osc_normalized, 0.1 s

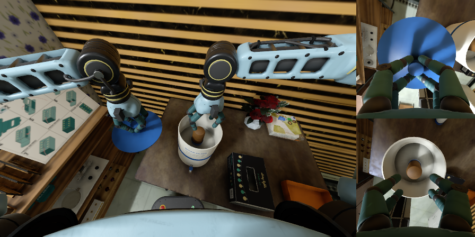R 379 -99 290, -1 -1 -100, 13 -99 1, 55, tips 19 -36 131, 19 36 131, -19 36 131, -19 -36 131. L 362 141 302, 1 -1 -100, 0 -100 1, 8, tips 19 12 130, 19 -12 130, -19 -6 129, -19 7 129. Base. Camera 129 0 641, 61 -2 -79, -3 -100 0

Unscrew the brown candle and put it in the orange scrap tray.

[0.000, 0.000, 0.000, 0.000, 0.000, 0.000, 0.00, 0.000, 0.000, 0.000, 0.000, 0.000, 0.000, 0.000, 0.000, 0.000, 0.000, 0.000, 0.000, 0.001, 0.031, 0.000, 0.000, 0.000, 0.000, 1.00, 0.000, 0.000, 0.000, 0.000, 0.000, 0.000, 0.000, 0.000, 0.000, 0.000, 0.000, 0.000, 0.000, 0.000, 0.000]
